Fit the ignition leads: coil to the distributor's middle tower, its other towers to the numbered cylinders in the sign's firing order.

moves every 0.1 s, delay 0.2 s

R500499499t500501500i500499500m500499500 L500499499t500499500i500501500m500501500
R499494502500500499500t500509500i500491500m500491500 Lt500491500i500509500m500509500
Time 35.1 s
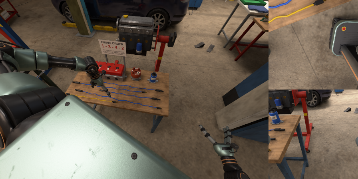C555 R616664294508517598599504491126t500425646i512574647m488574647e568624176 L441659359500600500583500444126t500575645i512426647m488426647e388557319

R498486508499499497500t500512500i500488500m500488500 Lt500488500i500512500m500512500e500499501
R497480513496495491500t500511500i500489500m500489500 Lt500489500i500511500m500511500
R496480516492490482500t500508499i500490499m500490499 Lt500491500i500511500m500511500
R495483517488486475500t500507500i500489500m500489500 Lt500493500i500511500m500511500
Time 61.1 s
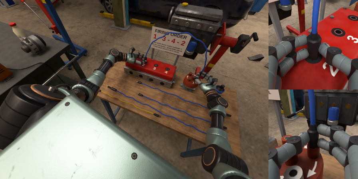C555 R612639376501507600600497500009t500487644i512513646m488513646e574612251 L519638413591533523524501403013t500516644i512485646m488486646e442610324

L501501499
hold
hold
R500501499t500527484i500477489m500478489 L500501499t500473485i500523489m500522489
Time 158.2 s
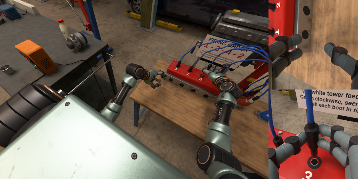C555 R618623375515531594599500484013t500483645i512514646m488513646e569613252 L542636361571565526460569440032t500525646i512476647m488476646e459630285

R499508499498500501500
R499509499
R499509499
R499509498
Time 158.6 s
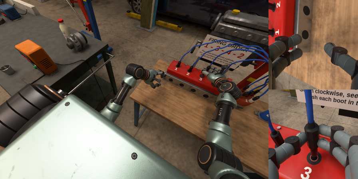C555 R618627375514535593599501485013t500483645i512514646m488513646e570612252 L542636361571565526460569440032t500525646i512476647m488476646e459630285

R499508499
R500506499
R500503499
R500502499
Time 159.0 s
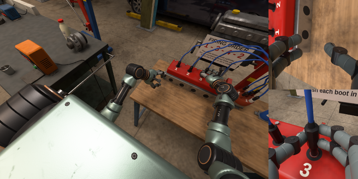C555 R618631375514535593599501485013t500483645i512514646m488513646e570613252 L542636361571565526460569440032t500525646i512476647m488476646e459630285

hold
hold
hold
R499506498
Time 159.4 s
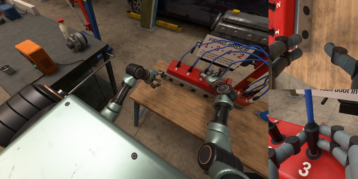C555 R618632375514535593599501485013t500483645i512514646m488513645e570612252 L542636361571565526460569440032t500525646i512476647m488476646e459630285

R499513498
R500518499
R500522499t500529484i500474487m500478489
R500521500t500533481i500472485m500475487
R500525499t500537477i500470484m500473486
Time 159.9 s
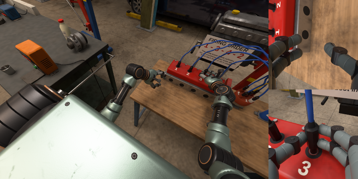C555 R619634376514533593599501484013t500483645i512514646m488513645e571612252 L542636361572565526460569440032t500525646i512476647m488476646e459630285

R500527500
R500529500t500536477
R500529500
hold
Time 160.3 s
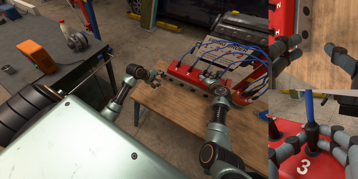C555 R620636378515531594599501484013t500484645i512514646m488513645e573612255 L543636362572565527460569440032t500525646i512476647m488476646e460630287

R500511499
R500505499
R500501499
R500498499
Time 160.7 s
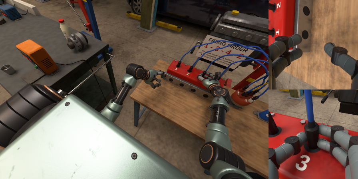C555 R619639377515533593599501484013t500484645i512514646m488513645e573612254 L543636362572565527460569440032t500525646i512476647m488476646e460630287

R500497499
R500498499
R500503499
R500507500
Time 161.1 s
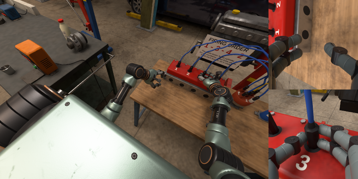C555 R618638375514535593599501485013t500484645i512514646m488513645e571612252 L542636361571565526460569440032t500525646i512476647m488476646e459630285

R500505499
R500503499
hold
hold
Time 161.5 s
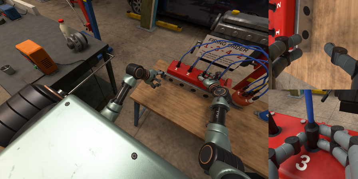C555 R619639376514534593599501484013t500484645i512514646m488513645e571612253 L542636361572565527460569440032t500525646i512476647m488476646e459630286

hold
R500502499t500528485i500477490m500479491
Rt500510496i500492497m500493497
R500501499t500499500i500501500m500501500
R500500500t500498500i500502500m500502500
R500499500t500497500i500503500m500503500
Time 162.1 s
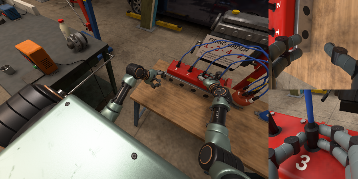C555 R619639376514534593599501484015t500482645i512515647m488514645e571612252 L542636361571565526460569440032t500525646i512476647m488476646e459630285

R499498498t500497500i500504500m500504500
R498494491t500487500i500513500m500515501
R496490482t500478500i500521500m500522501
R493487470t500474500i500527500m500527501
R489487460i500522500m500522500
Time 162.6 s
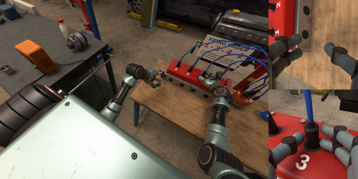C555 R618638374514535593599501485026t500477645i512520647m488519646e570613251 L542636361571565526460569440032t500525646i512476647m488476646e459630285

R485489452t500490500
R482490448
R482491450
R484492455
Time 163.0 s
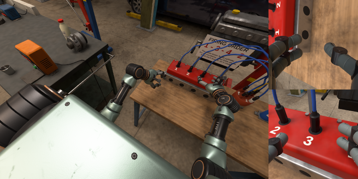C555 R615634362514535593599501484074t500453645i512544647m488544647e563622239 L542636361571565526460569440032t500525646i512476647m488476646e459630285

R487493463
R490495472
R494496481
R496498488
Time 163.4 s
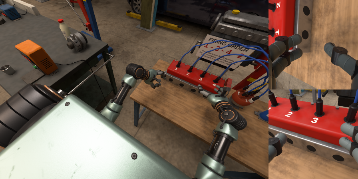C555 R608630342514535593599501484079t500451645i512548647m488548646e555629224 L542636361571565526460569440032t500525646i512476647m488476646e459630285

hold
R499499498
hold
hold
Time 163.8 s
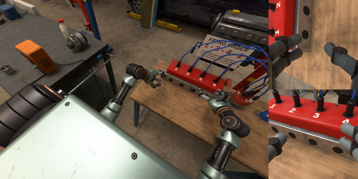C555 R606630336514535593599501484079t500451645i512548647m488548646e554630219 L542636361571565526460569440032t500525646i512476647m488476646e459630285

hold
hold
hold
hold
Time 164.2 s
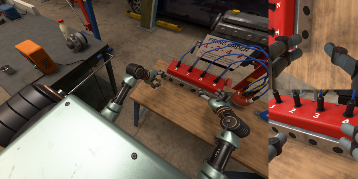C555 R606629336514535593599501485079t500451645i512548647m488548646e554630219 L542636361571565526460569440032t500525646i512476647m488476646e459630285

hold
hold
hold
hold
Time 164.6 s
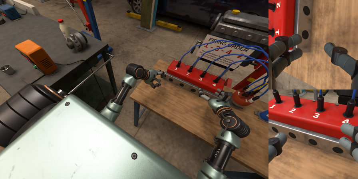C555 R606630336514535593599501485079t500451645i512548647m488548646e554630219 L542636361571565526460569440032t500525646i512476647m488476646e459630285

done
